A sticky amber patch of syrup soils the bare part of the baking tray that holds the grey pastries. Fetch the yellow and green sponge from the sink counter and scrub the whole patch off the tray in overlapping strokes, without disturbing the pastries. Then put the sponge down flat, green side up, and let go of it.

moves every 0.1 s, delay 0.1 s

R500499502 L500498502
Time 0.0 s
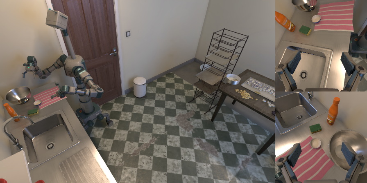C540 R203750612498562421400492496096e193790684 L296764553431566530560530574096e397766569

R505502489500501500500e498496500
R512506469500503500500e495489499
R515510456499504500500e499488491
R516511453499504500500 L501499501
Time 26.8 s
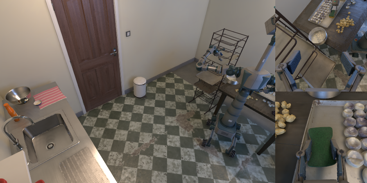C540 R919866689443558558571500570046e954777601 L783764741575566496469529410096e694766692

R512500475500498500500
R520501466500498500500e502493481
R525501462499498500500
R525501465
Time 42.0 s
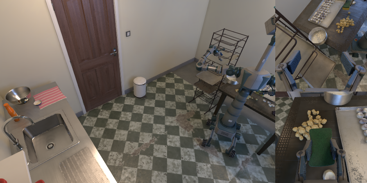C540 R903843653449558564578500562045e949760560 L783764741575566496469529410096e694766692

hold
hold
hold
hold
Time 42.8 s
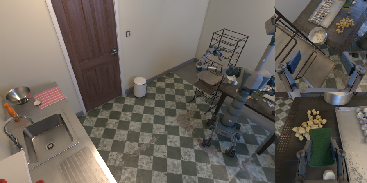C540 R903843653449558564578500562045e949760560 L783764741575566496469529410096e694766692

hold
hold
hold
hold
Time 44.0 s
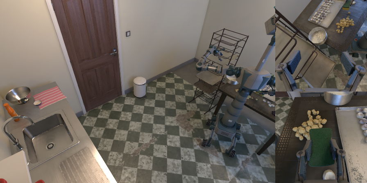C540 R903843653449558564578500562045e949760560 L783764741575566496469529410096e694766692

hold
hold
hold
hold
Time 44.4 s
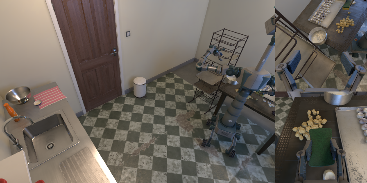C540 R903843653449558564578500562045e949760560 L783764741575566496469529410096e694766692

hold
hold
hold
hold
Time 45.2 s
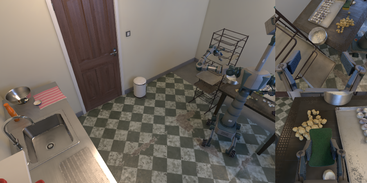C540 R903843653449558564578500562045e949760560 L783764741575566496469529410096e694766692

hold
hold
hold
hold
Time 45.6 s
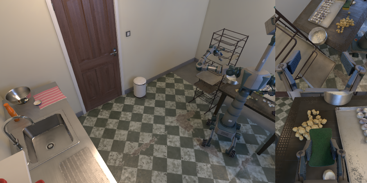C540 R903843653449558564578500562045e949760560 L783764741575566496469529410096e694766692

hold
hold
hold
hold
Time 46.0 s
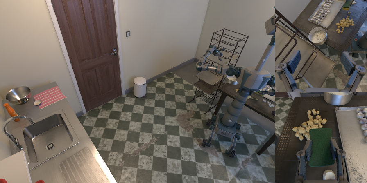C540 R903843653449558564578500562045e949760560 L783764741575566496469529410096e694766692

hold
hold
hold
hold
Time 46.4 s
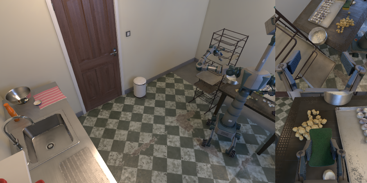C540 R903843653449558564578500562045e949760560 L783764741575566496469529410096e694766692

hold
hold
hold
hold
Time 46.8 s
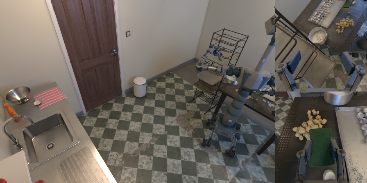C540 R903843653449558564578500562045e949760560 L783764741575566496469529410096e694766692

hold
hold
hold
hold
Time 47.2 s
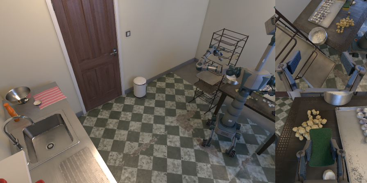C540 R903843653449558564578500562045e949760560 L783764741575566496469529410096e694766692

hold
hold
hold
hold
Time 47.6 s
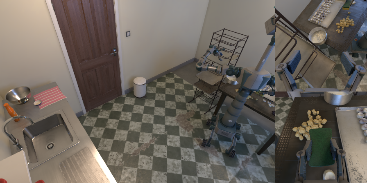C540 R903843653449558564578500562045e949760560 L783764741575566496469529410096e694766692

hold
hold
hold
hold
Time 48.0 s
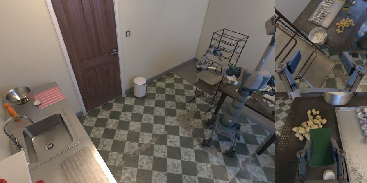C540 R903843653449558564578500562045e949760560 L783764741575566496469529410096e694766692

hold
hold
hold
hold
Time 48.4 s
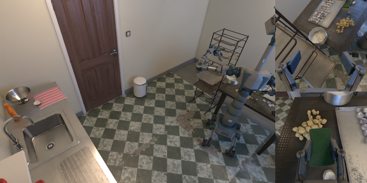C540 R903843653449558564578500562045e949760560 L783764741575566496469529410096e694766692

hold
hold
hold
hold
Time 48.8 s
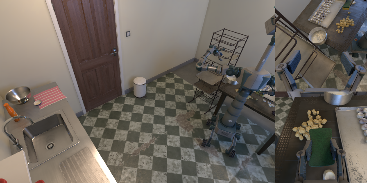C540 R903843653449558564578500562045e949760560 L783764741575566496469529410096e694766692

hold
hold
hold
hold
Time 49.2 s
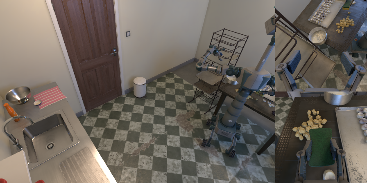C540 R903843653449558564578500562045e949760560 L783764741575566496469529410096e694766692

hold
hold
hold
hold
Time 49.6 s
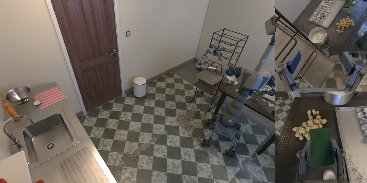C540 R903843653449558564578500562045e949760560 L783764741575566496469529410096e694766692

hold
hold
hold
hold
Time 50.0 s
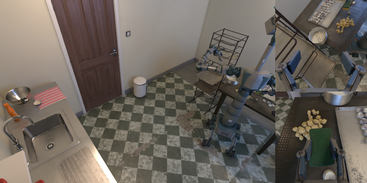C540 R903843653449558564578500562045e949760560 L783764741575566496469529410096e694766692

hold
hold
hold
hold
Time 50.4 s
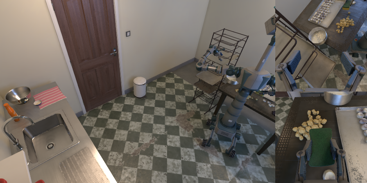C540 R903843653449558564578500562045e949760560 L783764741575566496469529410096e694766692

hold
hold
hold
hold
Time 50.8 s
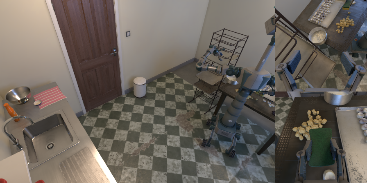C540 R903843653449558564578500562045e949760560 L783764741575566496469529410096e694766692

hold
hold
hold
hold
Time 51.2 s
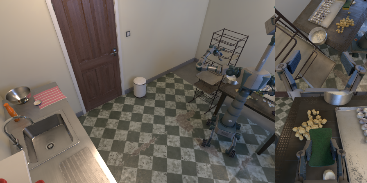C540 R903843653449558564578500562045e949760560 L783764741575566496469529410096e694766692

hold
hold
hold
hold
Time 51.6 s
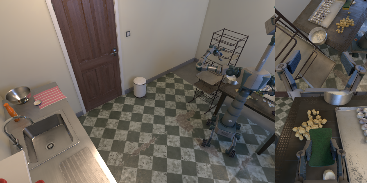C540 R903843653449558564578500562045e949760560 L783764741575566496469529410096e694766692

hold
hold
hold
hold
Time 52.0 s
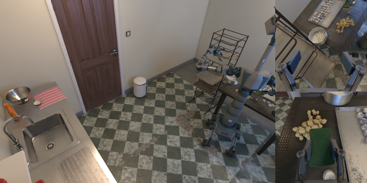C540 R903843653449558564578500562045e949760560 L783764741575566496469529410096e694766692

hold
hold
hold
R490506480500494500500
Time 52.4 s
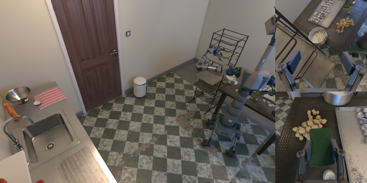C540 R903843653449558564578500562045e949760560 L783764741575566496469529410096e694766692

R480513462500487500500
R476515455500485500500
R477516455500485500500
R478518456500485501500
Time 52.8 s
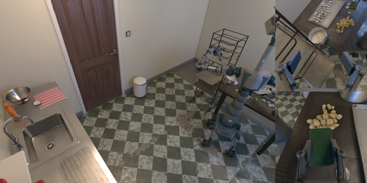C540 R895849638439558554566500575045e948759557 L783764741575566496469529410096e694766692

R480519461500486501500
R487523474500490500500
R494527488
R498525496499498500500e507516521
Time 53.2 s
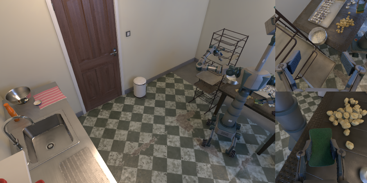C540 R888858625431558544553499585045e949761560 L783764741575566496469529410096e694766692

R499519499e503515514
R499510499
hold
hold
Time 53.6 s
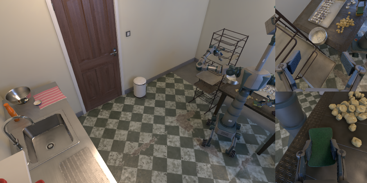C540 R887865624430558542552500585045e951767566 L783764741575566496469529410096e694766692

hold
hold
hold
hold
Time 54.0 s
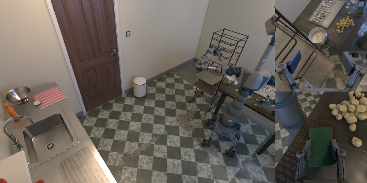C540 R887865624430558542552500585045e951767566 L783764741575566496469529410096e694766692

hold
hold
hold
hold
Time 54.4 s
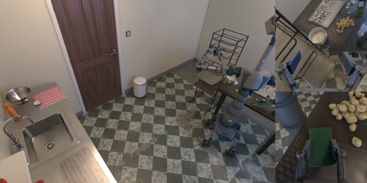C540 R887865624430558542552500585045e951767566 L783764741575566496469529410096e694766692

hold
hold
hold
hold
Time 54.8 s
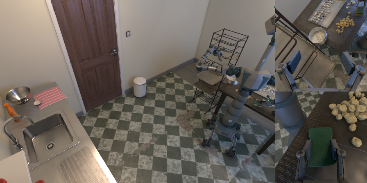C540 R887865624430558542552500585045e951767566 L783764741575566496469529410096e694766692

hold
hold
hold
hold
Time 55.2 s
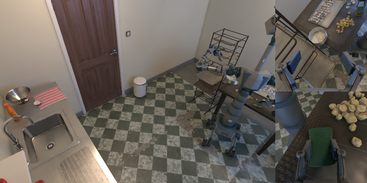C540 R887865624430558542552500585045e951767566 L783764741575566496469529410096e694766692

hold
hold
hold
hold
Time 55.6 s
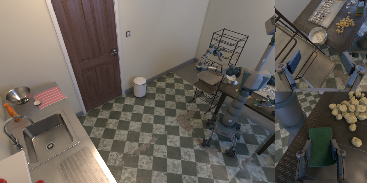C540 R887865624430558542552500585045e951767566 L783764741575566496469529410096e694766692

hold
hold
hold
hold
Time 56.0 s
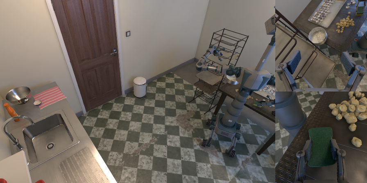C540 R887865624430558542552500585045e951767566 L783764741575566496469529410096e694766692

hold
hold
hold
hold
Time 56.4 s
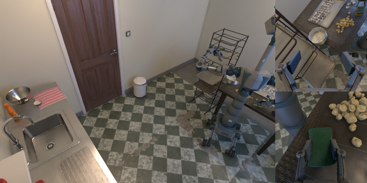C540 R887865624430558542552500585045e951767566 L783764741575566496469529410096e694766692

hold
hold
hold
hold
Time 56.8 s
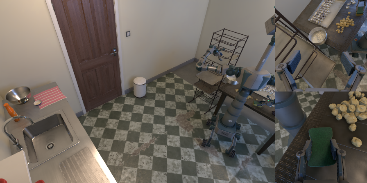C540 R887865624430558542552500585045e951767566 L783764741575566496469529410096e694766692

hold
hold
hold
hold
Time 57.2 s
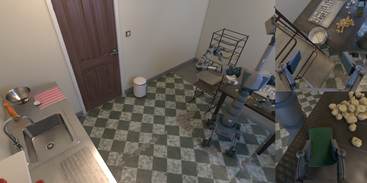C540 R887865624430558542552500585045e951767566 L783764741575566496469529410096e694766692

hold
hold
hold
hold
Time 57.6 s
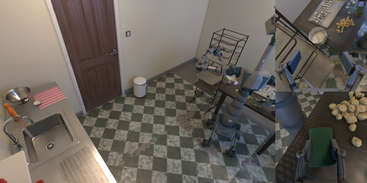C540 R887865624430558542552500585045e951767566 L783764741575566496469529410096e694766692

hold
hold
hold
hold
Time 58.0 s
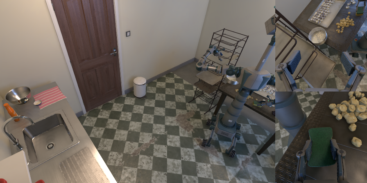C540 R887865624430558542552500585045e951767566 L783764741575566496469529410096e694766692

hold
R501500499500500500538
hold
R500500499
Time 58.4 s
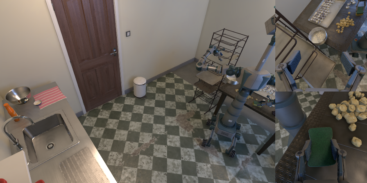C540 R888865624430558542552500585054e951767566 L783764741575566496469529410096e694766692

hold
hold
hold
R500498499
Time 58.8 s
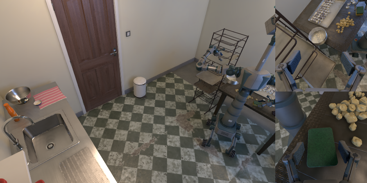C540 R887866624430558542552500585084e951767566 L783764741575566496469529410096e694766692

R502487498
R504473497
R507464495
R509461493
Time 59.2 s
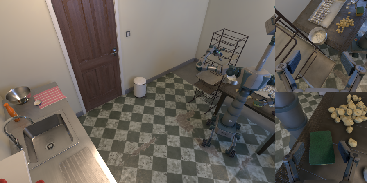C540 R889856623431558542552500585084e948759558 L783764741575566496469529410096e694766692

R511459492
R512460492
R509473494
R503489497
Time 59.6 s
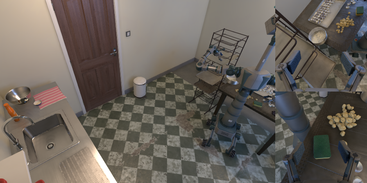C540 R894842620431559542552500585084e942749548 L783764741575566496469529410096e694766692

R500497500
hold
hold
hold
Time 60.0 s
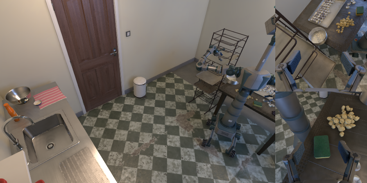C540 R894841620430558542552500585084e941748546 L783764741575566496469529410096e694766692

hold
R500499499
hold
hold
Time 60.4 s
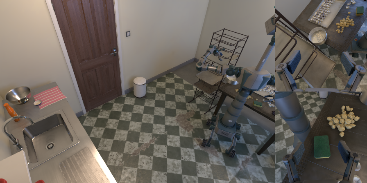C540 R894841620430558542552500585084e941748546 L783764741575566496469529410096e694766692

hold
hold
hold
hold
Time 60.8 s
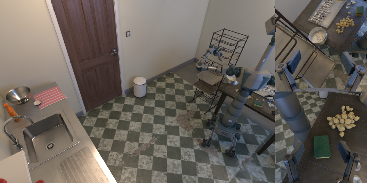C540 R894841620430558542552500585084e941748546 L783764741575566496469529410096e694766692

hold
hold
hold
hold
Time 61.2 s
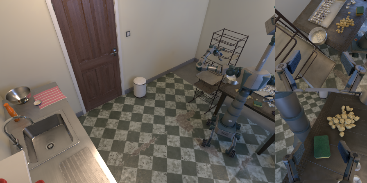C540 R894841620430558542552500585084e941748546 L783764741575566496469529410096e694766692

hold
hold
hold
hold
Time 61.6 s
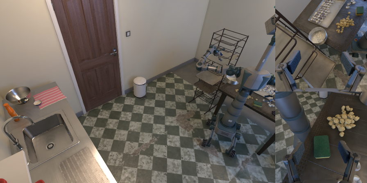C540 R894841620430558542552500585084e941748546 L783764741575566496469529410096e694766692

hold
hold
hold
hold
